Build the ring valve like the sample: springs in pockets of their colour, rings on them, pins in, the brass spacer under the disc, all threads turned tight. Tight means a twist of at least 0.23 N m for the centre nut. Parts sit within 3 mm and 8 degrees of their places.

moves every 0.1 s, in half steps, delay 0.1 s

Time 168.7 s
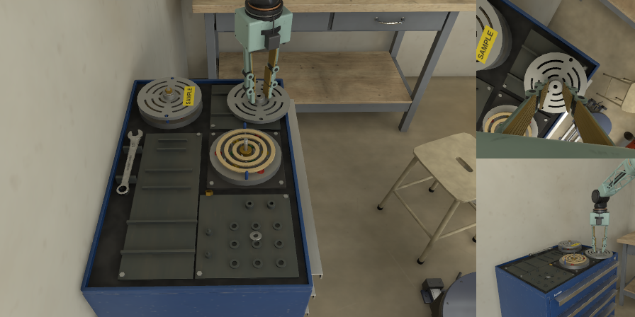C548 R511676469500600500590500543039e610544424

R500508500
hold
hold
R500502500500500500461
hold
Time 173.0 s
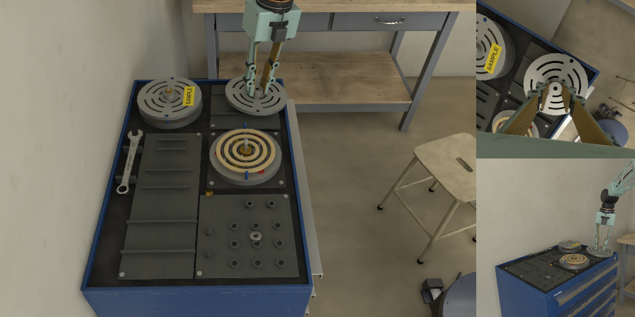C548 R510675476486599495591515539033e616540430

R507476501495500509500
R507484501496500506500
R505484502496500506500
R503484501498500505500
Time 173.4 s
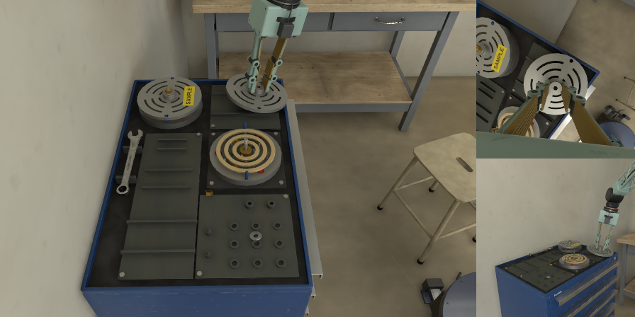C548 R512673476480598491590521539033e620536431

R505486502500500504500
R502488499499500503500
R502488499
hold
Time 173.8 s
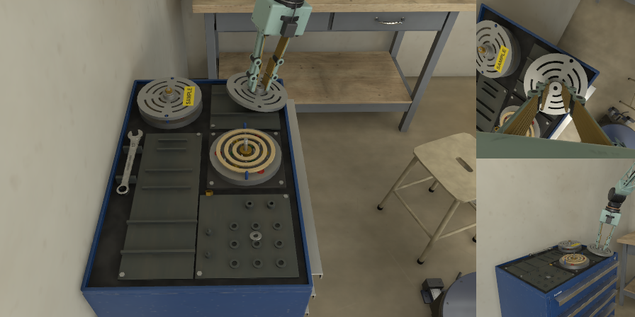C548 R512672476477597491589525539033e622535432

hold
hold
R503486501499500503500
R504486500
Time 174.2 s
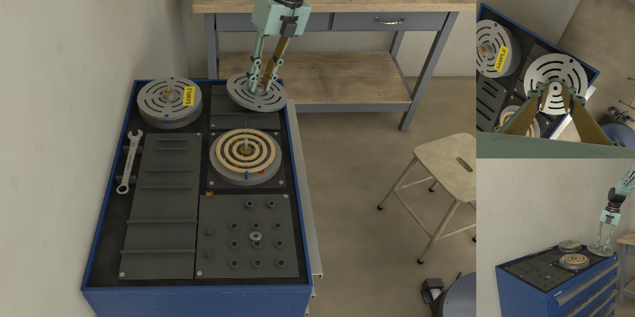C548 R512672476478597490589524539033e622535432

R504486500498500505500
R504484500498500505500
R507482501498500505500
R506480504498500505500
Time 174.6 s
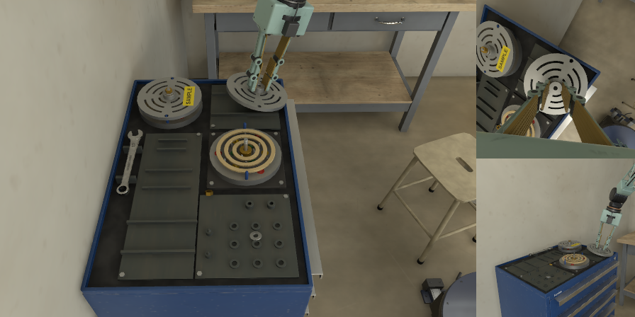C548 R512672476475596489588527539033e623534433

R506482504496500506500
R507484501496500506500
R507484501497500508500
R507482501497500508500
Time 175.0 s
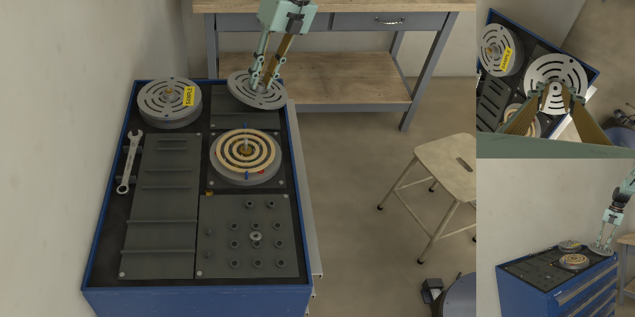C548 R513671477471595487587531538033e625532434

R507480501496500506500
R505484502496500506500
R505484502496500506500
R508482503497502508500
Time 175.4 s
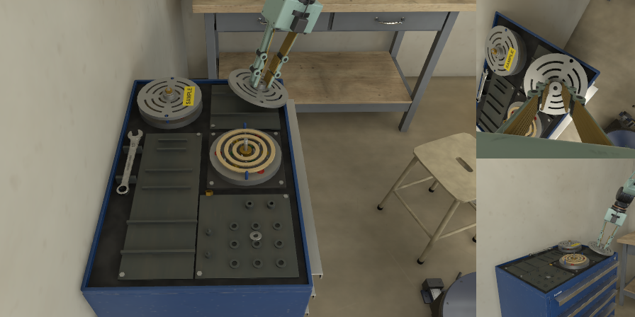C548 R514670477467593485585536538033e628530435

hold
R507484501498500505500
hold
R504486500497500503500
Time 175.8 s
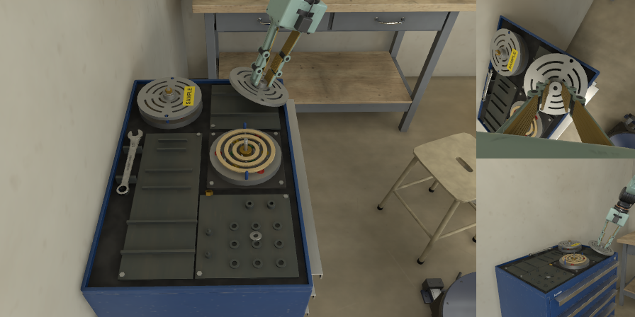C548 R514669477463592484584540536033e630528436

hold
R504488500499500503500
hold
hold
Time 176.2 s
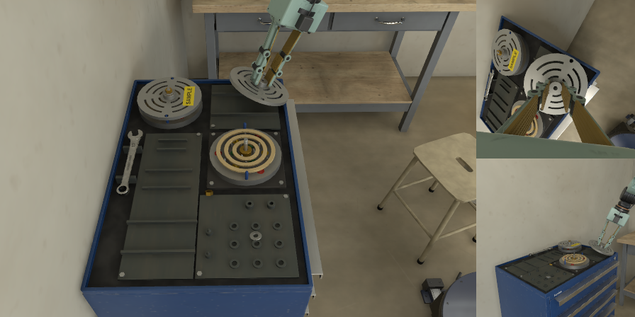C548 R515668477462591484584541536033e630528436

R502490499
hold
R503490501499500503500
R503488501
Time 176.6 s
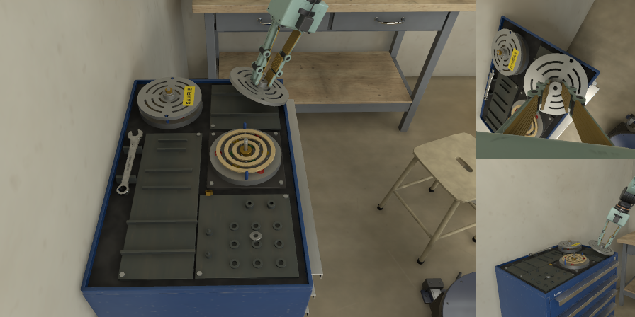C548 R515668477462591484584541536033e630528436

hold
hold
hold
hold
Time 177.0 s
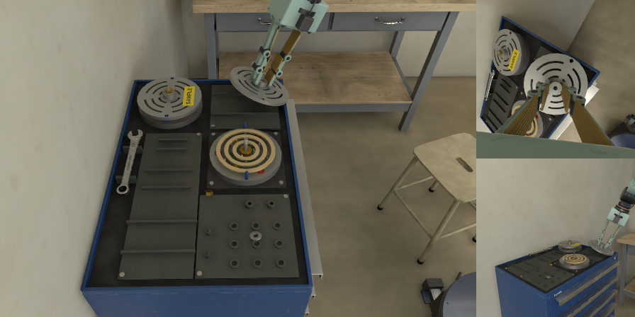C548 R515668478462591483583542536033e631528436

R504486498
hold
hold
R503490501
hold
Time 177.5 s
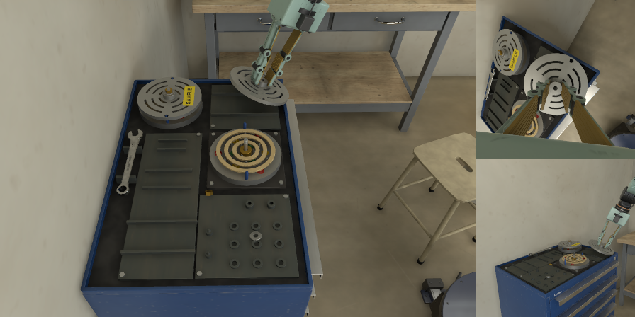C548 R515668477462591484583542536033e631528436

hold
R502486499
R503484497
R501484493
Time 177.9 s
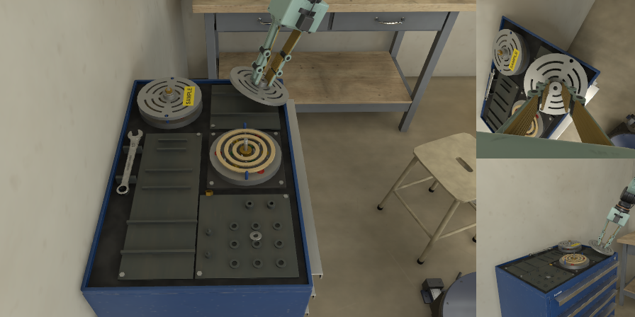C548 R515668477462591483583542536033e631528436

R501484491
R501482491
R501480493
R501480491
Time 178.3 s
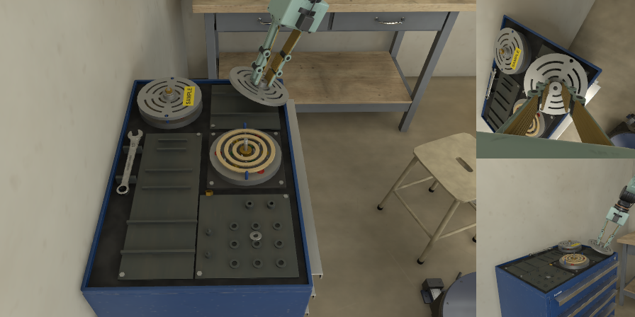C548 R514666475462591484584542536033e631527435

R501482491
R502482490
R501480491
R501480491
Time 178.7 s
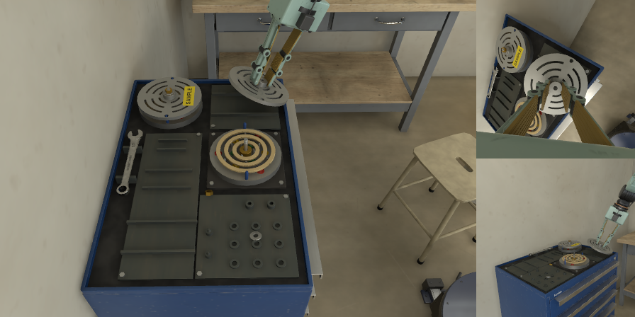C548 R514665473462591484583542536033e631526433

R501480491
R501480491
R501478491
R501480491
